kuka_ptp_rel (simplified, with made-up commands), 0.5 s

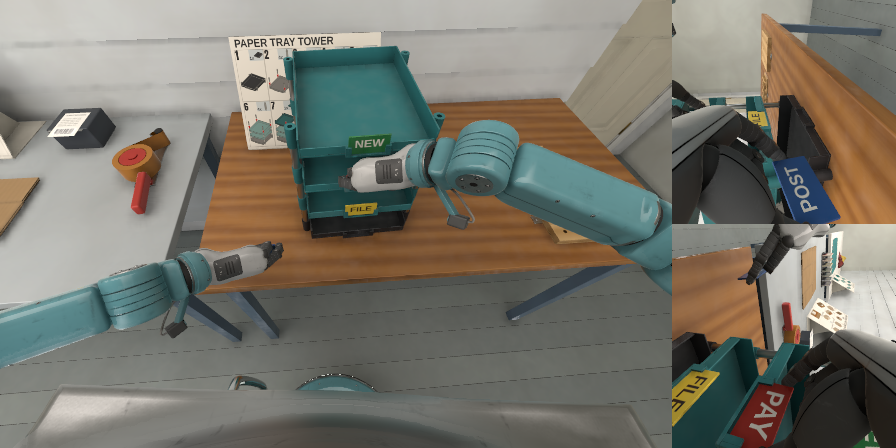R joints 64 41 -67 120 50 -49 -36, 497 -42 217, 69 10 -71, -14 99 1, 45, tips 15 6 124, 15 87 125, 6 44 68. L joints 18 64 -53 135 4 -30 -8, 396 167 108, 71 3 -70, -14 98 -10, 44, tips 16 -6 124, 15 -88 125, 6 -44 69. Torso joints 307. Base. Camera 139 2 590, 56 2 -83, 3 -100 0

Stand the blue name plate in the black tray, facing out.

R: GRIP(47.9)
R: SET_thumb({thumb_x 0.0, thumb_y -7.0, thumb_z -0.2})
R: SET_index({index_x 0.4, index_y 8.5, index_z -0.2})
L: GRIP(29.2)
